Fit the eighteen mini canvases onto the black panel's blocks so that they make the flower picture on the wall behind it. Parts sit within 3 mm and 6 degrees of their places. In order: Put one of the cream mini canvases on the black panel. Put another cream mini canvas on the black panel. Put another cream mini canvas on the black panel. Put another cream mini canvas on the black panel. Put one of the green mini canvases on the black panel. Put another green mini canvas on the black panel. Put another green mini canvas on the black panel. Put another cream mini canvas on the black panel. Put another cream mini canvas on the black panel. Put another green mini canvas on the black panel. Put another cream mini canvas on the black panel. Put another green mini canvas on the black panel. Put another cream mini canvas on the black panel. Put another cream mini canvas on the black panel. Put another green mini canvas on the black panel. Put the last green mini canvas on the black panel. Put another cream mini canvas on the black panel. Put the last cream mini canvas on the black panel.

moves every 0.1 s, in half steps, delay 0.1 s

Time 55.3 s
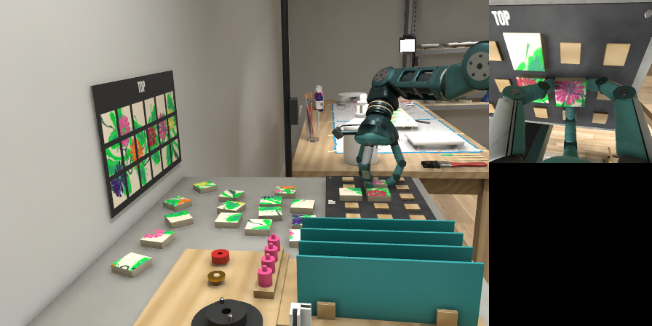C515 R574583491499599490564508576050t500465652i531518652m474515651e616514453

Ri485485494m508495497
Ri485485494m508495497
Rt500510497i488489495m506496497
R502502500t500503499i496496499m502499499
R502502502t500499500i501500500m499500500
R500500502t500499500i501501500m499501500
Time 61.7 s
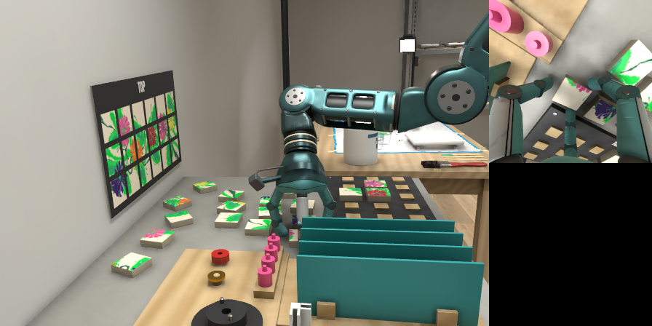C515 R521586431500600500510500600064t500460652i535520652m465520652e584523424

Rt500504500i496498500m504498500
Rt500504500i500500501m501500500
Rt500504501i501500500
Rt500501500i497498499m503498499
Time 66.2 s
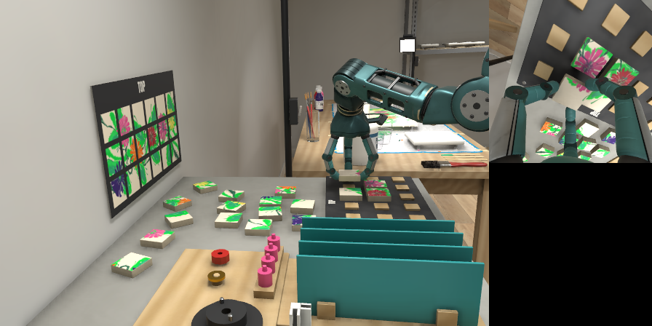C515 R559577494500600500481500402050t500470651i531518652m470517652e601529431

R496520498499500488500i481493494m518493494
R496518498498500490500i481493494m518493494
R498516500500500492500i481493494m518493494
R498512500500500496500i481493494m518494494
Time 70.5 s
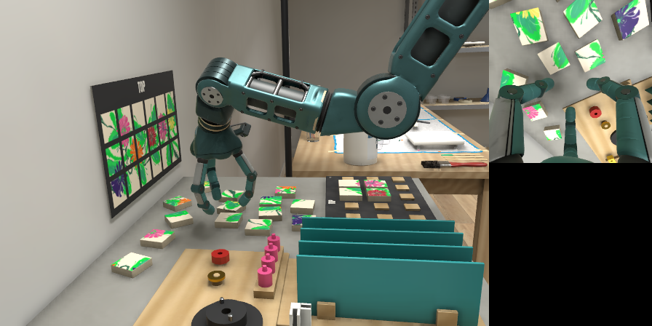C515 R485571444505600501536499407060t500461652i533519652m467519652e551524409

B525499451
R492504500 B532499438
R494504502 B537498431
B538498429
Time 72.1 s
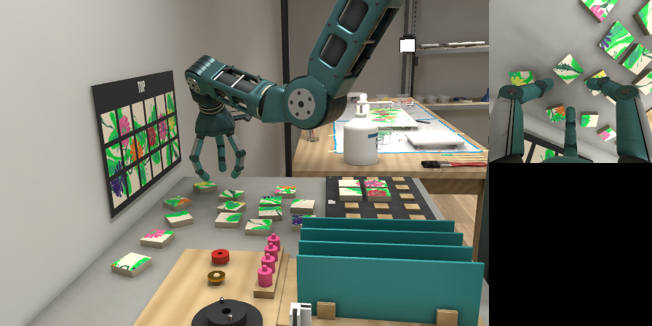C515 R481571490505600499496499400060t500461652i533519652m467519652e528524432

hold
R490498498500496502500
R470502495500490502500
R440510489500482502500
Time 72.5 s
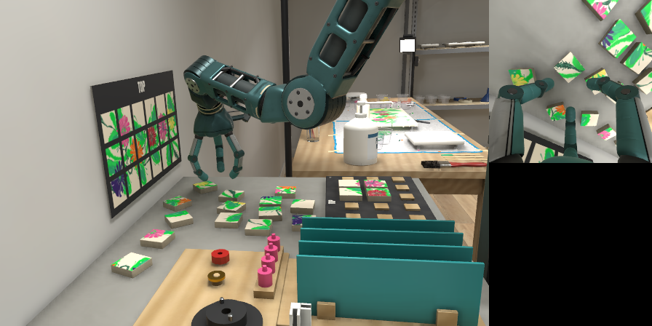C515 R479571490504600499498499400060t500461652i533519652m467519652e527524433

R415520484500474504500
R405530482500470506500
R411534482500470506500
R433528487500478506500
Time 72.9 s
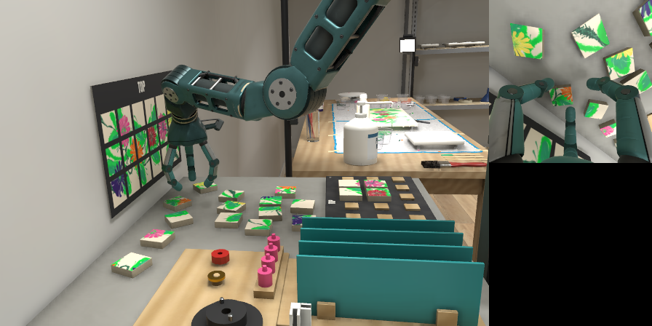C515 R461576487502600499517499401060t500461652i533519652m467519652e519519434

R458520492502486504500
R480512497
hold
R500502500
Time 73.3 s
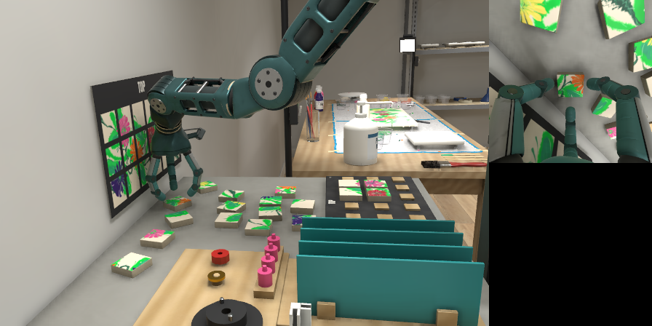C515 R453580486501600500526500403060t500461652i533519652m467519652e514515435

hold
hold
hold
R502510500t500498500i502501500m498501500
R502520500
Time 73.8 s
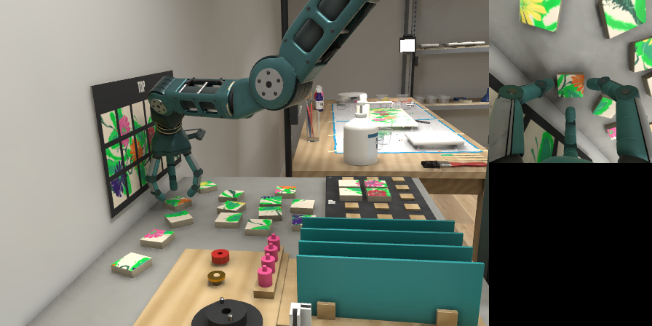C515 R453580486500600500526500403060t500461652i533519652m467519652e514515435

R502524500500498500500m498501500
R500522500
R500518500
R500512500
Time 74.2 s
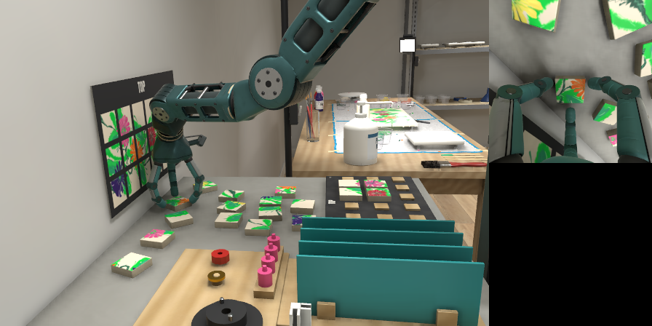C515 R454585486500600500526500404064t500459652i535520652m465520652e513515435

hold
hold
hold
Rt500504500i496498500m504498500
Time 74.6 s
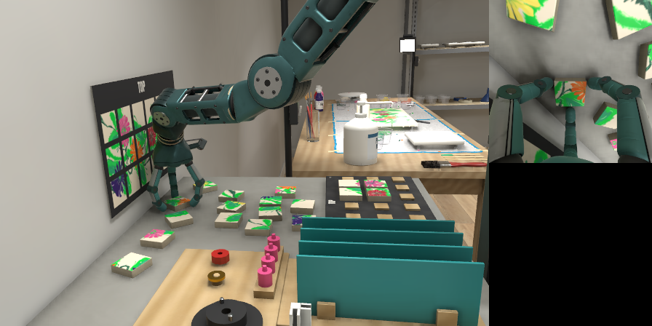C515 R454586486500600500526500404065t500459652i535520652m465520652e513515435

hold
Rt500504500m504498500
Rt500504500i496498500m504498500
Rt500502500i498499500
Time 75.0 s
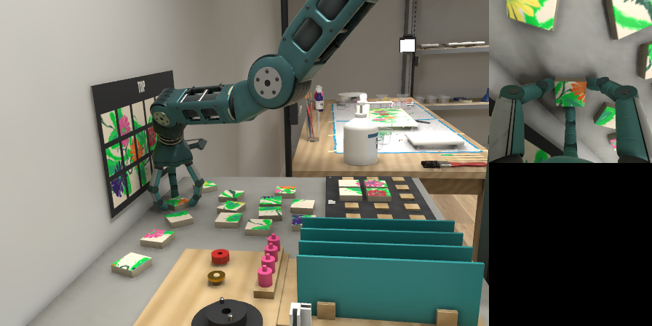C515 R454586486500600500526500404057t500463652i532519652m469518652e513515435

Rt500506499i491495498m508495498
Rt500511497i485491495m513492495
Rt500513496i483490494m514492494
R500494500m512493495
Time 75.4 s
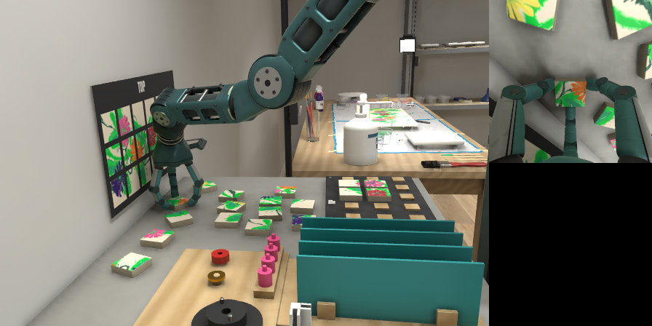C515 R454586486500600500526500404051t500464652i530518652m474515651e513515435

R500484500m509495497
R508470498500502500500
R520458495500506500500
R546454490498512500500
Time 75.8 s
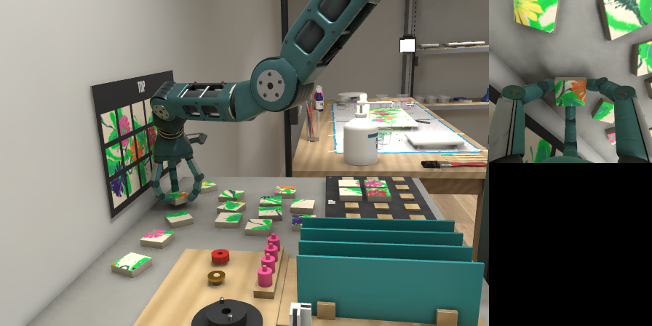C515 R455582486500600500525500403050t500464652i530518652m475515651e514516434

R577460485498518500500
R603474478500524500500
R621486473500530500500
R631492472500532498500i485490494m508495497
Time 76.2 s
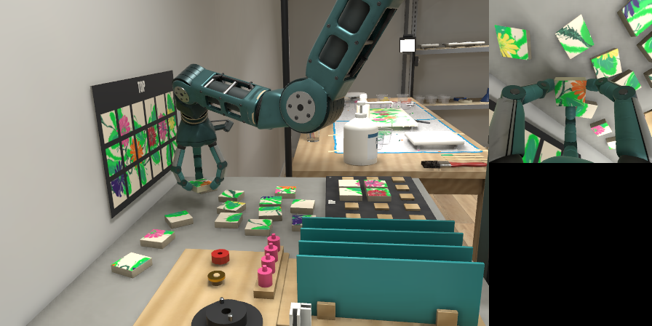C515 R472574482499600500511500401050t500464652i530518652m475515651e526525429

R635496472498534498500i485490494
R635500472498534498500i485489494
R635502472500534498500t500513496i486489494
R635502472500534498500i486489494
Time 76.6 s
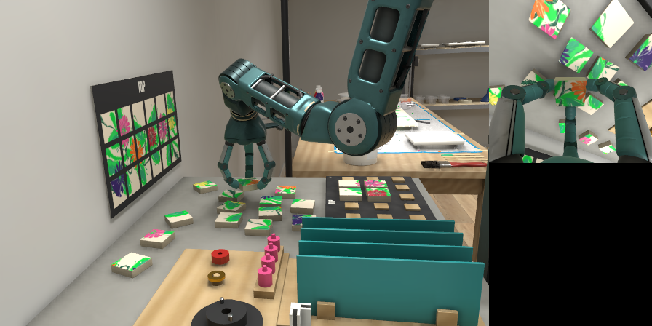C515 R500573475499600500486500401050t500464652i530517652m475515651e545533419

R635502472498534498500i486489494
R635502474498532498500i486489494
R633502474500532498500i486489494
R633502472500534498500i486489495
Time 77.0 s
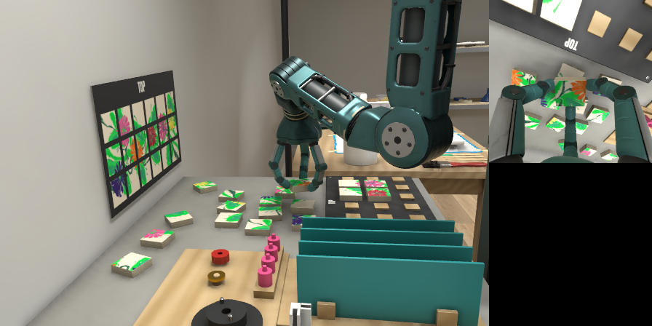C515 R529573469499600500463499407050t500464652i530517652m475515651e561535406

R633504474500534498500i486488495
R625510477500532498500i486488495
R611514485500528498500i486488495
R589516488500522498500i486488494
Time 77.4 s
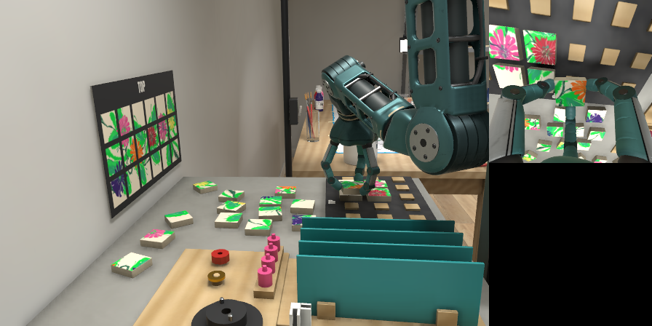C515 R556575463499600500442499419050t500464652i530517652m475515651e567534390

R561512485500514496500i486488494m508495498
R535508488500508496500i486488494m507495498
R514506493i486487494m508495498
Ri486487494m508495497
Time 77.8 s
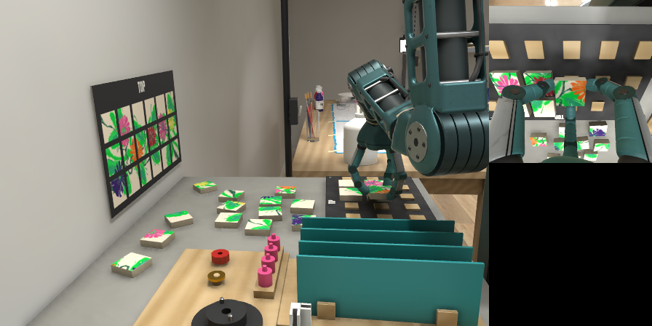C515 R567577461500600500434500425050t500464652i530517652m475515651e563532383

Ri487487494m508495497
Ri487487494
Ri487487494m507495497
Ri487487494m507495497
R500506500504500500500i487487494m507495497
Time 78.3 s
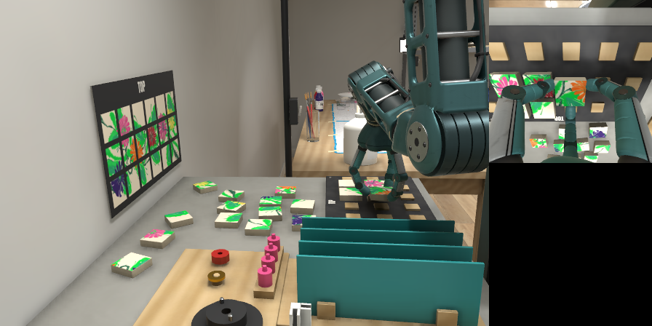C515 R567577461500600500434500425050t500464652i530517652m475515651e563532383

R498514498508500498500i487487494m507495497
R498520496510500498500i487487494
R498520496512500499500i487487494
R498518496508500498500i487487494m507495498
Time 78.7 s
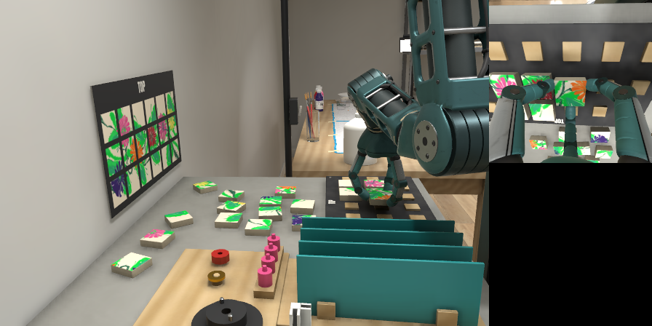C515 R567580460501600506434505425050t500464652i530517652m475515651e564531380

R500512498t500514495i487486494m506495498
R500508500i487486494m506495498
R500506500t500512496i487486494m506495498
R500506502i487486494m506495497
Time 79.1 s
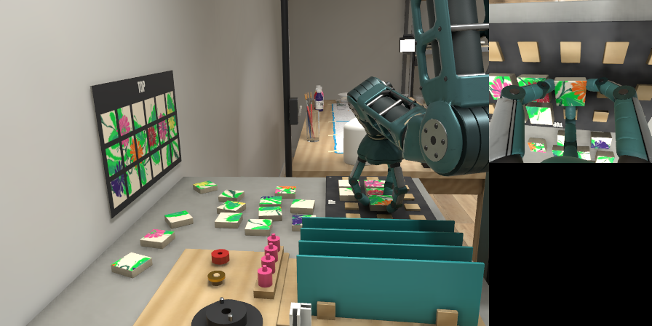C515 R567582460502600508434507425050t500465652i530518652m475515651e566530377

Ri487486494
Ri487486494
Ri487486494m506496498
Ri487486494m506496498
Ri487486494m506496498
Ri487486494m506496498
Ri487486494m506496498
Ri487486494
Ri487486494m506496498
Ri487486494m506496498
Ri487486494m506496498
Ri487486494m505496498
Ri487486494
Ri486488495m505497499
R500502502t500505499i494493498m502498500
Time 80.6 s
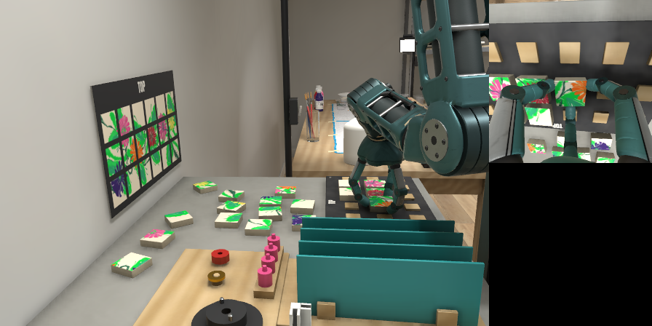C515 R567583460502600508434508425050t500465651i531518652m474515651e566530377

Rt500499500i500500501m501500500
Ri501500500m499500500
R500500502t500498500i501501500m499501500
Rt500497500i501501499m498501499
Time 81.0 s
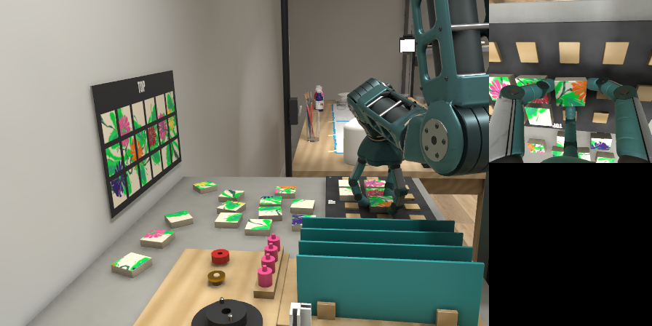C515 R567583460502600508434508425053t500464651i532519652m473515652e566530377

R500498502
R500492502m499501500
R500486502t500497501
R492476504t500497501
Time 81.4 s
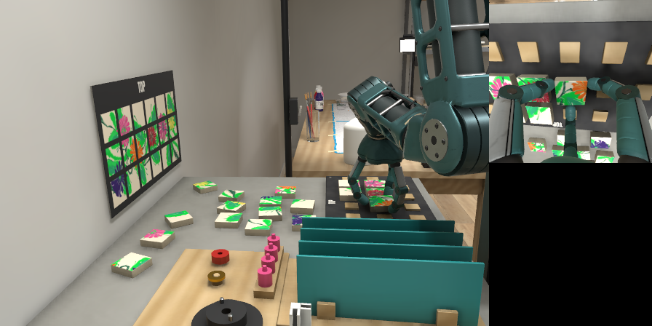C515 R567582460502600508434507425056t500462651i534519652m472516651e566530377

R480466509500498500500t500499500m499501500
R455466516498496500500t500501500m496502500
R427470521498494500500t500501501i500500501m495503501
R403480520496492500500t500500501
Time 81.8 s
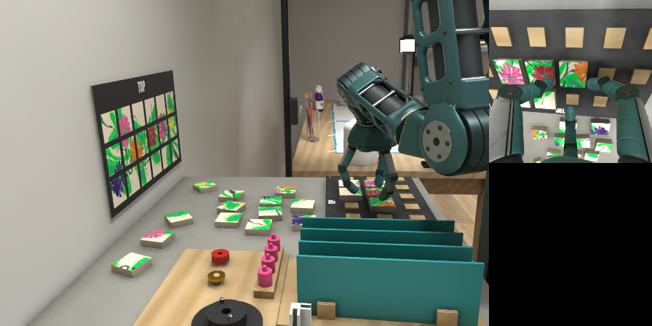C515 R560575462502600508436507424059t500461652i533519652m470518651e568531381

R387492513496490502500
R379500511496490502500
R375500515496490502500
R373500520494490502500i501500500
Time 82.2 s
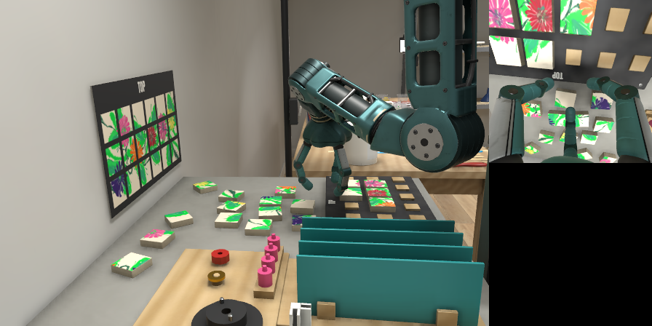C515 R536573466501600506441506419061t500461653i534519653m467519652e567535397

R371500522494490502500
R373504522496488502500
R373508522496488502500
R383516521496490502500
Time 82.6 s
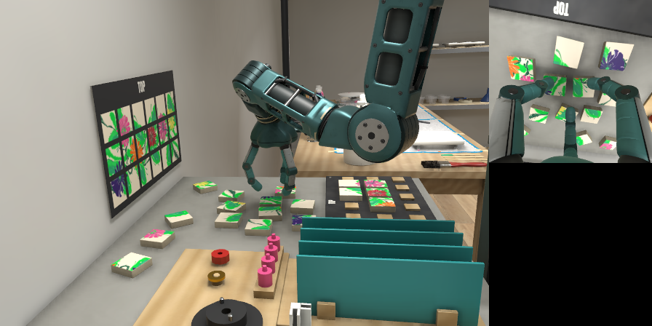C515 R509574470501600503448503415061t500461653i534520653m467519652e552534413

R397524520496492502500
R423526515498494502500
R450518508
R476510505500498502500
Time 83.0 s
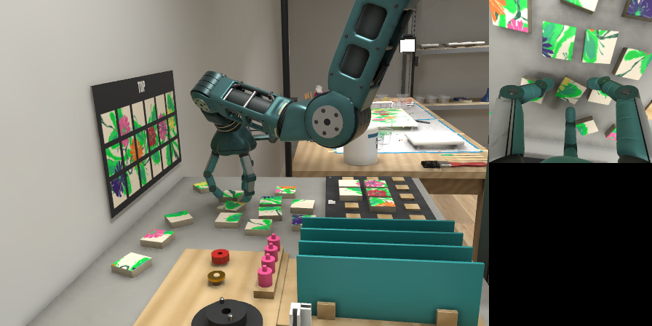C515 R489579474501600500453501412061t500461653i534520653m467519652e536530422

R492504502
R500502500
hold
hold
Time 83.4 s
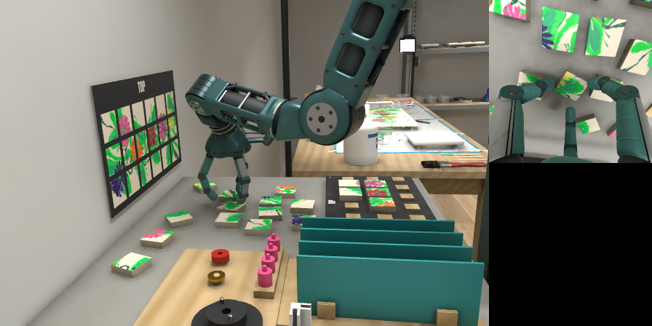C515 R487580475500600500453500412061t500461653i534520653m467519652e533529423

R500512500t500498500i501501500m498501500
R502522500
R502526498
R500524498
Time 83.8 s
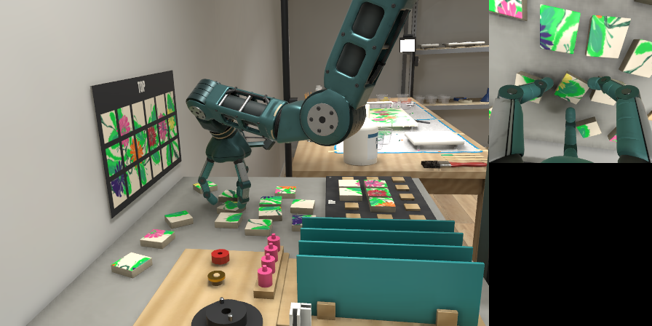C515 R487583475500600500453500412064t500459653i535520653m465520652e534529423

R500520500
R500512500
R500506500
R500502500
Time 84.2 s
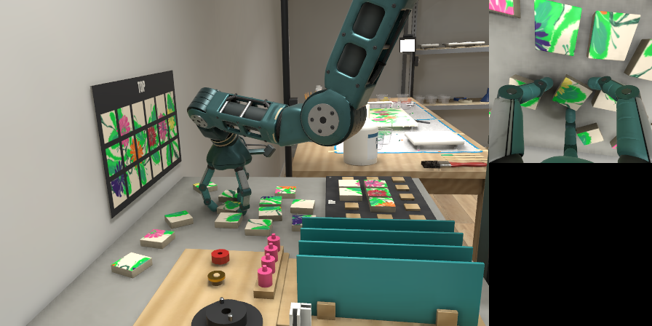C515 R487586475500600500453500412065t500459653i535520652m465520652e534529423

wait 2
Rt500505500i496497500m504498500
hold
Rt500505500i496497500m504498500
Rt500505500i499499500m501500500
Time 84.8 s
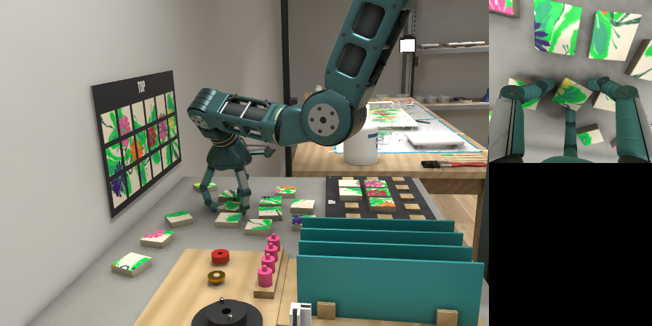C515 R487586475500600500453500412059t500463653i533519653m467519652e534529423

Rt500503499i495497499m504497499
Rt500507498i489494497m510494497
Rt500510496i484490494m516491494
Rt500509497i483490494m517490494
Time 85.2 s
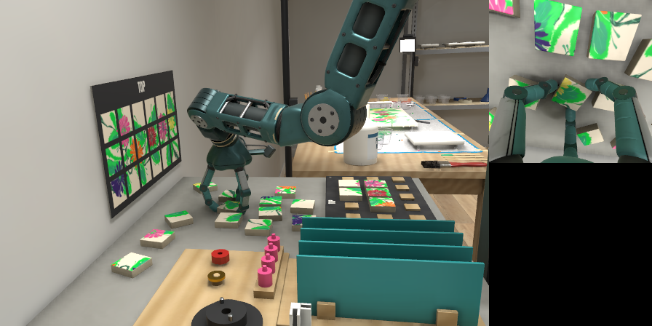C515 R487586475500600500453500412053t500468652i531518652m468518652e534529423

hold
hold
R500494500i484491494
R500486500
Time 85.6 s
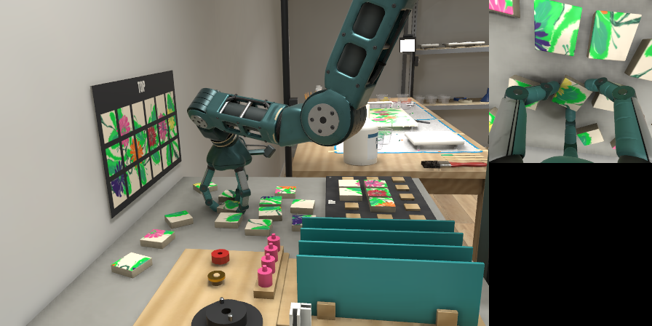C515 R487586475500600500453500412050t500471651i530517652m469518652e534529423

R506472502500502502500
R516458507500508502500
R537454518500518500500
R563460531500530498500
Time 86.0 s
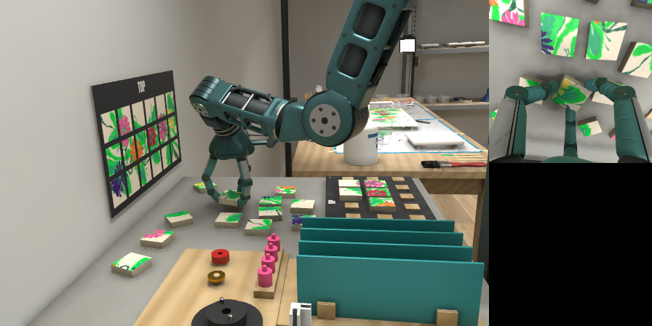C515 R489579475499600500449500414050t500471651i530517652m469518652e535529423

R588472542500542498500
R606484551500552500500
R616492555498556500500m517491494
R618496555500558500500i483492494m517491494
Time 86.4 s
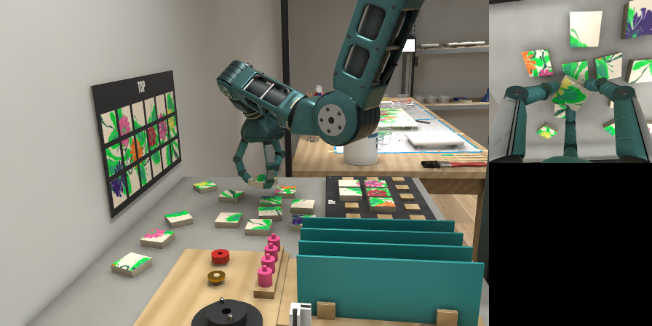C515 R509574485499600500424499435050t500471651i530517652m469518652e540530426

R618496555500558498500i483492494m517491494
R618498555502556498500i483492494m517492494
R618502557502556498500i483492494m517492494
R618506555502556500500i483492494m517492495
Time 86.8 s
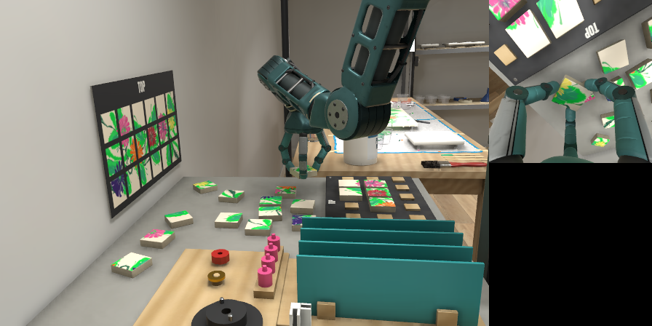C515 R534574496499600501404499472050t500471651i530517652m469518652e546530432

R610508553500554500500i483492494m517492495
R596512546498550498500i483492494m517492495
R574512537498540498500i483492494m517492494
R549510524500526498500i483492494m517492494
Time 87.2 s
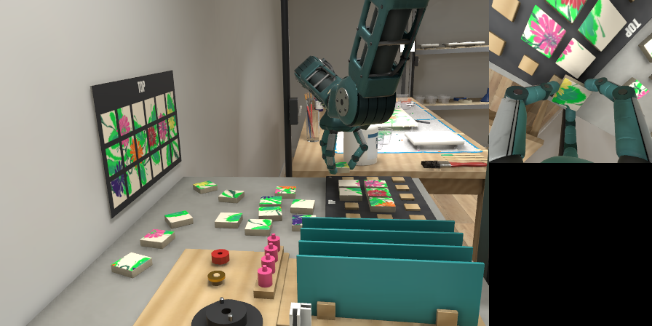C515 R557576507499600500401499510050t500471651i530517652m469518652e552526443

R526506511500514498500i483492494m517492494
R510504502i483492494m517492494
Ri483492494m517492494
Ri483492494m517492494
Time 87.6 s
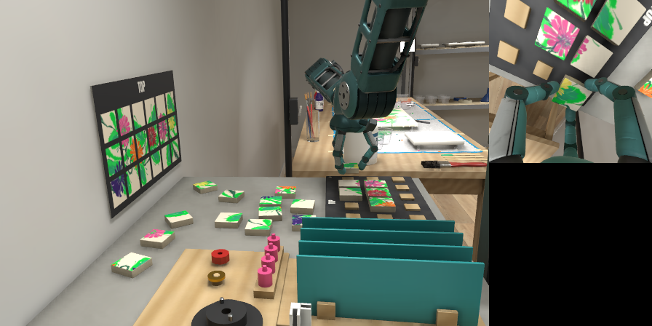C515 R562577509499600500402500519050t500471651i530517652m469518652e555524447

Ri483492494m517492494
Ri483492494m517492494
Ri483492494m517492494
R500506502496500500500i483493494m517493494
R500514502490500502500i483493494m518493494
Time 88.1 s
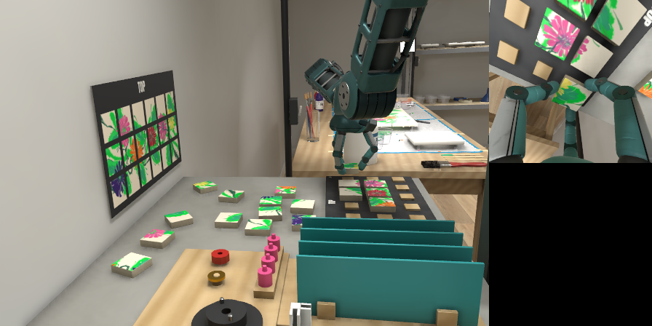C515 R562577509500600500402500519050t500471651i530517652m469518652e555524447

R498518504488500503500i483493493m518493494
R498518504488500503500i482493493m518493494
R500516502492502504500i483493494m518493494
R502512500i483493494m518493494
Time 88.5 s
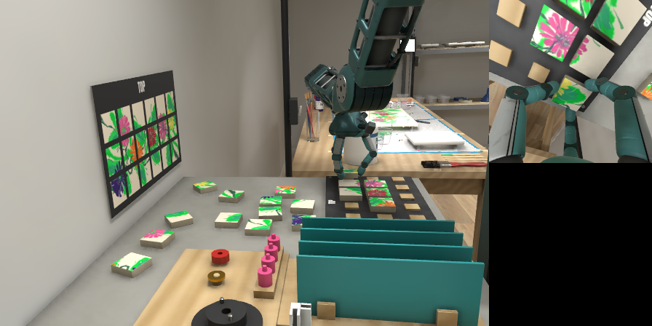C515 R562581509498600491402499519050t500471651i530517652m469518652e554521452

R500508500i483493494m518493494
R500504500i483493494m518493494
R498502500i483493494m518493494
Ri483493494m518493494
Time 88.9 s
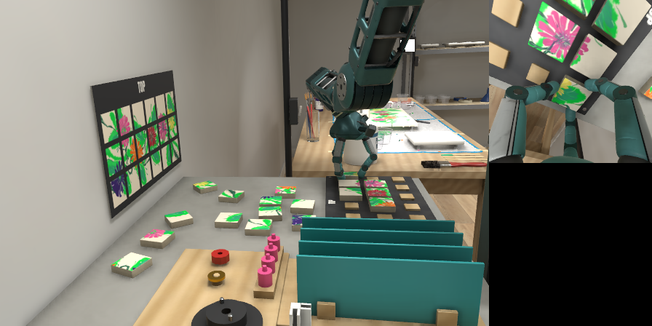C515 R562583509497600491402499520050t500471651i530517652m469518652e555521453

Ri483493494m518493494
Rt500506498i483493494m518493494
Ri482493494m518493494
Rt500503499i491497498m509497498
R500500502t500501500i500500501m501500500
Rt500499500i501500500m499500500
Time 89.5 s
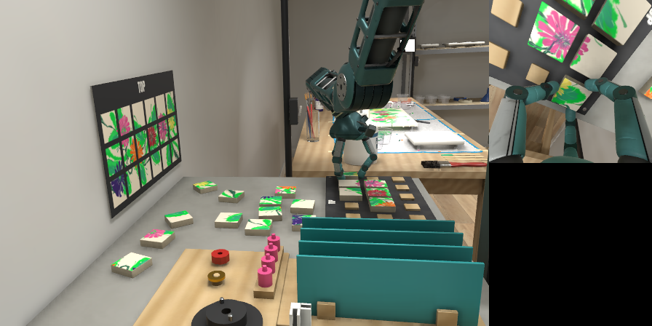C515 R562583509497600491402499520051t500471651i530518652m469518652e555521453

Rt500498500i501501500m499501500
R500496500t500498500i501501500m498501500
R500486500t500498500i502501500
R494476500504500500500
